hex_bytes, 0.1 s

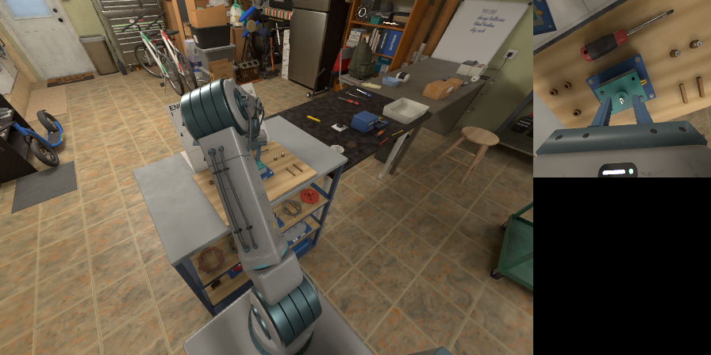R -58 544 658, 0 100 0, 96 0 29, 37. Base. Camera 643, 0 70 71, 100 0 0

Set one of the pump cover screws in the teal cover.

8488A37BF80080268AAA9800800800
